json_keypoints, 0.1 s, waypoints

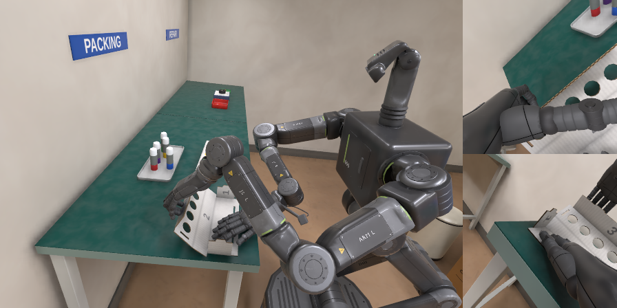R 433 144 759, 26 13 -96, 86 41 29, 29, tips 56 104 74, 27 143 98, 4 154 101, -18 145 98, -40 123 85. L 591 171 896, -15 2 -99, -98 9 15, 77, tips 117 8 50, 24 -82 105, 4 -85 111, -13 -79 106, -30 -89 107. Base. Camera 514 705 1366, -2 -89 -46, -99 -3 10
{"right": {"points": [402.1, 128.2, 874.1, 412.1, 133.6, 752.1, 454.7, 154.1, 766.5], "thumb": [55.5, 104.1, 74.3], "index": [26.5, 143.1, 97.5], "middle": [4.1, 153.8, 101.2], "ring": [-17.8, 144.7, 98.0], "little": [-39.9, 123.1, 85.1]}, "left": {"points": [609.0, 169.4, 1014.7, 543.1, 175.9, 903.5, 638.4, 166.9, 888.7], "thumb": [117.1, 8.1, 49.7], "index": [23.5, -82.2, 104.7], "middle": [4.4, -85.2, 111.2], "ring": [-13.5, -78.8, 105.5], "little": [-30.3, -89.0, 107.2]}, "base": [0.0, 0.0, 0.000]}

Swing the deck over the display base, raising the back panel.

{"right": {"points": [407.7, 128.7, 860.3, 414.7, 132.7, 739.3, 445.3, 147.7, 746.6], "thumb": [55.5, 104.5, 74.4], "index": [25.7, 136.8, 104.3], "middle": [6.3, 134.0, 118.3], "ring": [-16.8, 139.7, 104.0], "little": [-39.5, 122.6, 85.1]}, "left": {"points": [641.5, 170.3, 988.6, 575.9, 177.0, 877.6, 669.1, 168.0, 862.6], "thumb": [117.4, 8.0, 50.0], "index": [23.4, -81.0, 105.0], "middle": [4.5, -83.9, 111.2], "ring": [-13.5, -78.6, 105.5], "little": [-31.3, -92.0, 107.2]}, "base": [0.3, 0.5, 0.000]}
